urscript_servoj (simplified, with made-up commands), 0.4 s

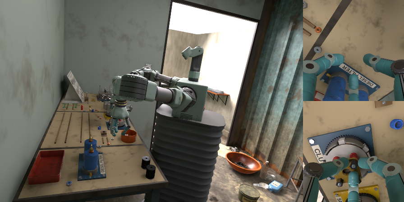R joints 100 11 -109 84 -104 88 -129, 529 -15 96, 0 0 -100, 99 -12 0, 19, tips 0 -17 147, 15 9 147, -15 9 146. L joints 122 65 -126 133 -112 91 -129, 351 308 127, 0 0 -100, -97 -25 0, 37, tips 0 27 147, 23 -13 147, -23 -13 147. Torso joints 385. Base. Camera -29 1157 550, 24 -94 -24, -95 -28 13
right: servoj([1.7475, 0.1894, -1.9051, 1.4590, -1.8170, 1.5402, -2.2575])
right: rq_move(221)
right: set_thumb([0.000, -0.017, 0.147])
right: set_index([0.015, 0.009, 0.147])
right: set_middle([-0.015, 0.009, 0.146])
left: servoj([2.1274, 1.1318, -2.1971, 2.3292, -1.9538, 1.5904, -2.2467])
left: rq_move(188)
left: set_thumb([0.000, 0.027, 0.147])
left: set_index([0.023, -0.013, 0.147])
left: set_middle([-0.023, -0.013, 0.147])
set_torso([0.385])
set_base([0.000, 0.000, 0.0000])

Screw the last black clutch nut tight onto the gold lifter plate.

right: servoj([1.7478, 0.1872, -1.9107, 1.4560, -1.8119, 1.5347, -2.3289])
right: rq_move(247)
right: set_thumb([0.000, -0.008, 0.147])
right: set_index([0.009, 0.005, 0.147])
right: set_middle([-0.009, 0.005, 0.146])
left: set_middle([-0.023, -0.014, 0.147])
set_base([0.000, 0.000, -0.0001])
